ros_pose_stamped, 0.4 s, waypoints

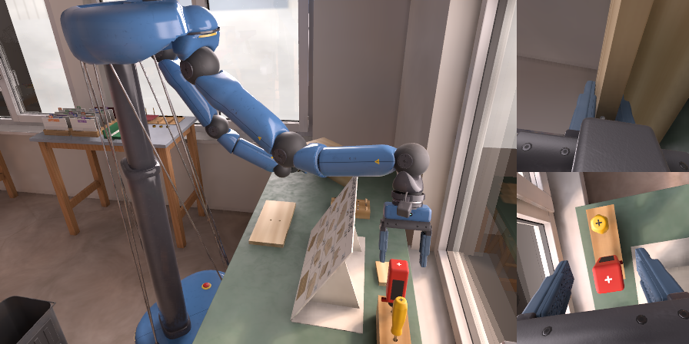R 303 -832 1064, -23 -26 -94, -75 66 0, 76. L 647 -53 933, 100 8 -1, -1 -1 -100, 19. Base. Camera -265 -1304 1648, 38 81 -46, 89 -45 -6
right_pose: {position: {x: 0.3026, y: -0.8322, z: 1.0641}, orientation: {x: 0.408, y: -0.896, z: 0.071, w: 0.158}}
right_gripper: {position: 0.0755}
left_pose: {position: {x: 0.6473, y: -0.0533, z: 0.9331}, orientation: {x: -0.522, y: 0.481, z: -0.480, w: 0.515}}
left_gripper: {position: 0.0194}
base: {forward: 0.0000, left: 0.0000, turn_left: 0.000}

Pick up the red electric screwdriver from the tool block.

right_pose: {position: {x: 0.3025, y: -0.8296, z: 0.9662}, orientation: {x: 0.407, y: -0.897, z: 0.076, w: 0.156}}
right_gripper: {position: 0.0746}
left_pose: {position: {x: 0.6474, y: -0.0522, z: 0.9336}, orientation: {x: -0.524, y: 0.477, z: -0.483, w: 0.514}}
left_gripper: {position: 0.0000}
base: {forward: -0.0001, left: 0.0000, turn_left: 0.000}
